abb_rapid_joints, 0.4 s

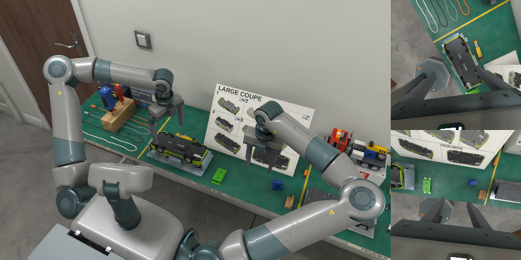R joints 126 50 -100 116 -61 96 -114, 483 -253 978, 0 0 -100, 0 -100 0, 70. L joints 139 30 -116 112 128 -80 140, 487 132 991, 1 3 -100, 95 -32 0, 128. Torso joints 499. Base. Camera -214 -372 1880, 61 33 -72, 44 -90 -4
T_ROB_R: MoveAbsJ [126.4,49.7,-100.2,116.1,-61.4,95.7,-114.4], vmax, fine, tool0;
T_ROB_R: g_MoveTo 70.4;
T_ROB_L: MoveAbsJ [139.1,29.8,-115.6,112.1,128.5,-80.0,139.9], vmax, fine, tool0;
T_ROB_L: g_MoveTo 128.0;
Set_torso [498.6];
Set_base [0.0,0.0,0.0];

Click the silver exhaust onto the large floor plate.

T_ROB_L: MoveAbsJ [140.5,39.0,-114.4,112.3,128.3,-86.5,125.0], vmax, fine, tool0;
Set_base [0.0,-0.1,0.0];
